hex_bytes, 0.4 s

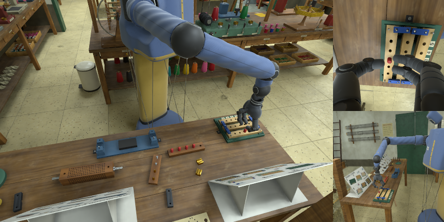R 472 788 721, 1 100 -1, -25 1 97, 17, tips 0 -21 158, 15 19 160, -15 19 160. Base. Camera 880, 2 68 73, 100 -2 0

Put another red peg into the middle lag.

C5F7AF6F4800800800E2D800800800800800800800800800800800800
